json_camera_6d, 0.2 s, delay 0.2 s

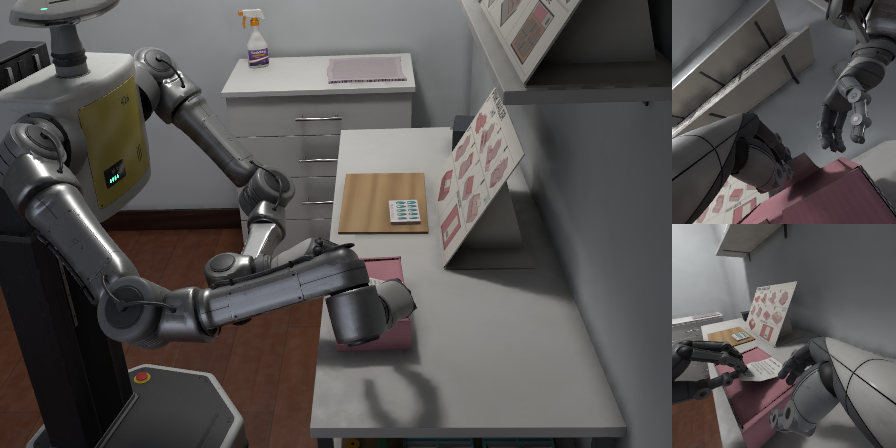R 61 153 1298, -24 38 89, 82 -41 40, 45, tips 14 21 134, 24 82 135, 7 82 136, -11 84 132. L 27 105 1382, 89 41 20, -45 80 39, 0, tips 18 -47 133, 25 -58 135, 6 -60 134, -11 -56 130. Base. Camera 1659, -5 -87 -48
{"right": {"position": [0.061, 0.153, 1.298], "rotation": [-0.518, -0.829, 0.211, 0.821, -0.412, 0.396], "gripper": 0.045, "thumb": [0.014, 0.021, 0.134], "index": [0.024, 0.082, 0.135], "middle": [0.007, 0.082, 0.136], "ring": [-0.011, 0.084, 0.132]}, "left": {"position": [0.027, 0.105, 1.382], "rotation": [-0.003, 0.435, -0.900, -0.455, 0.801, 0.389], "gripper": 0.000, "thumb": [0.018, -0.047, 0.133], "index": [0.025, -0.058, 0.135], "middle": [0.006, -0.060, 0.134], "ring": [-0.011, -0.056, 0.130]}, "base": [0.000, 0.000, 0.000]}

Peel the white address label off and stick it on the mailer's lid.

{"right": {"position": [0.073, 0.134, 1.300], "rotation": [-0.712, -0.661, 0.239, 0.648, -0.485, 0.588], "gripper": 0.049, "thumb": [0.013, 0.018, 0.134], "index": [0.025, 0.084, 0.136], "middle": [0.007, 0.083, 0.136], "ring": [-0.012, 0.084, 0.132]}, "left": {"position": [0.025, 0.109, 1.385], "rotation": [-0.002, 0.437, -0.900, -0.460, 0.798, 0.388], "gripper": 0.000, "thumb": [0.012, -0.058, 0.128], "index": [0.023, -0.051, 0.132], "middle": [0.006, -0.056, 0.132], "ring": [-0.011, -0.056, 0.130]}, "base": [0.000, 0.000, 0.000]}
